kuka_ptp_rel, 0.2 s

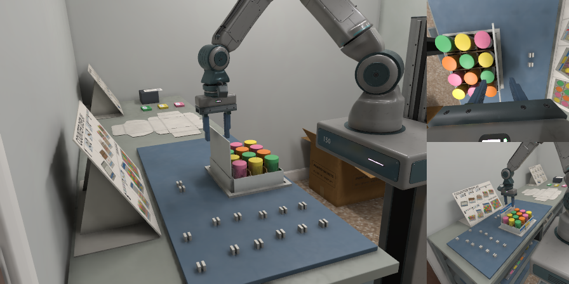R joints 52 36 42 113 -34 44 -78, 498 -149 153, 0 0 -100, 100 -3 0, 50. Torso joints 616. Camera 827 777 467, -30 -90 -32, -94 34 -5

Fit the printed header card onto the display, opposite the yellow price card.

PTP_REL {A1 3.06, A2 -3.85, A3 2.93, A4 0.54, A5 3.42, A6 2.75, A7 -2.79}
